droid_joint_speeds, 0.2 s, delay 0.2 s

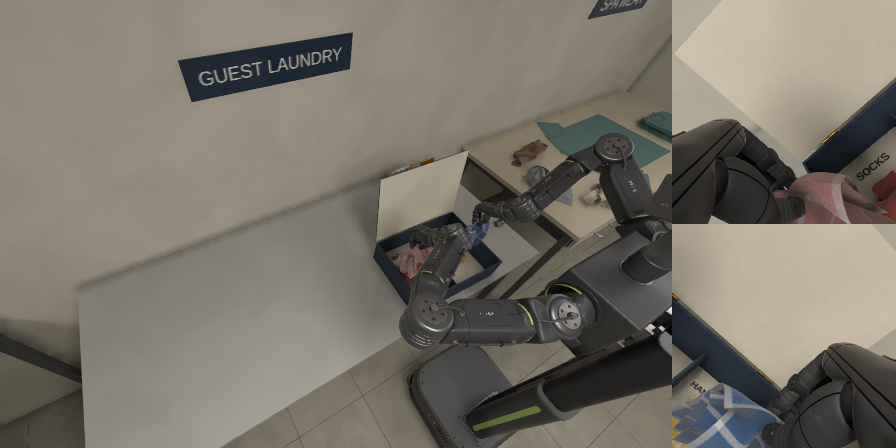R joints 116 23 -121 127 56 -70 113, 456 -37 263, 5 0 -100, 100 0 5, 0, tips 12 28 104, 19 40 105, 4 42 106, -11 38 102, -23 60 92. L joints 112 72 -116 137 52 -67 74, 453 238 283, 5 0 -100, -100 0 -5, 0, tips 12 -30 104, 18 -44 106, 4 -41 106, -10 -39 103, -23 -39 92. Torso joints 802. Base. Camera 67 808 1116, 55 -33 -77, -46 -88 5

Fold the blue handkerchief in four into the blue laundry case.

[-0.19, -0.07, -0.07, 0.01, -0.23, -0.07, 0.17, 1.00, 0.000, 0.000, 0.000, 0.000, 0.000, 0.000, 0.000, 0.000, 0.000, 0.000, 0.000, 0.000, 0.000, 0.000, 0.000, 0.00, 0.00, 0.00, 0.00, 0.00, 0.00, 0.00, 1.00, 0.000, 0.000, 0.000, 0.000, 0.000, 0.000, 0.000, 0.000, 0.000, 0.000, 0.000, 0.000, 0.000, 0.000, 0.000, 0.000, 0.000, 0.000, 0.00]
